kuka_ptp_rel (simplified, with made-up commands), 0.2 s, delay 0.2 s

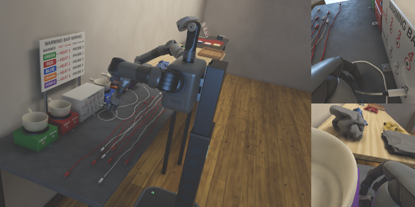R joints 78 74 -118 61 -103 53 -45, 569 -606 29, 35 -7 -93, -34 -94 -5, 0, tips 12 38 106, 25 55 109, 6 45 63, -14 43 57. L joints 92 12 -104 67 -95 86 12, 516 -43 35, 43 -11 -90, 28 -92 25, 8, tips 17 -29 107, 25 -64 109, 6 -44 75, -13 -40 67. Torso joints 699. Base. Camera -211 1377 827, 26 -87 -41, -93 -33 13

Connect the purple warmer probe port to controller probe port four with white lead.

R: PTP_REL {A1 0.02, A2 0.05, A3 -0.01, A4 0.06, A5 -0.02, A6 -0.02, A7 0.02}
L: PTP_REL {A1 0.11, A2 -0.26, A3 -0.14, A4 0.01, A5 -0.10, A6 0.26, A7 0.21}
L: GRIP(8.2)
